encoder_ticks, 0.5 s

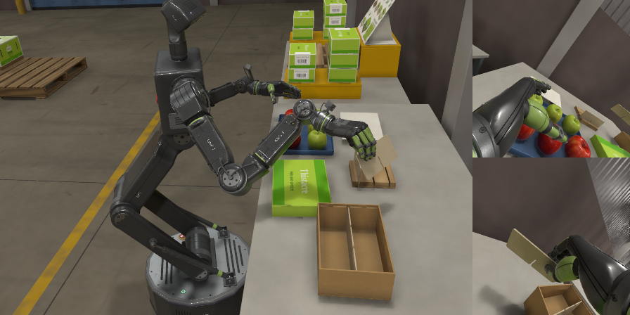R joints 29 48 -2 108 -3 -80 44, 544 -527 1059, 43 -43 -79, 57 -55 61, 0, tips 16 40 124, 22 54 125, 4 53 124, -13 50 121, -27 51 109. L joints -2 36 -10 132 43 -30 71, 440 108 994, 31 -92 -22, -94 -28 -18, 96, tips 15 12 123, 21 -106 124, 4 -106 125, -13 -107 122, -28 -104 102. Torso joints 392. Base. Camera 77 -1564 1693, 7 86 -50, 99 -11 -5
2380,2594,2030,3281,2017,1138,2552,0,16,40,124,22,54,125,4,53,124,-13,50,121,-27,51,109,2021,2455,1937,3550,2534,1708,2856,96,15,12,123,21,-106,124,4,-106,125,-13,-107,122,-28,-104,102,392,0,0,2048

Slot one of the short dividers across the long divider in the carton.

2359,2627,2083,3216,1921,1046,2612,0,16,55,118,20,45,121,5,50,122,-12,48,120,-27,51,109,2020,2455,1937,3549,2534,1709,2855,96,15,12,123,21,-106,124,4,-106,125,-13,-107,122,-28,-104,102,392,0,0,2048
